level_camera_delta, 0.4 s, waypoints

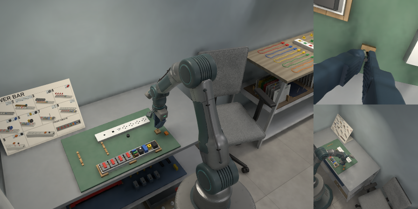R 17 984 998, -3 100 4, -51 -5 86, 4. Base. Camera 1862, 1 64 77, 100 -1 0

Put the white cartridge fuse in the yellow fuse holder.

R470488410500500500496 B500500500
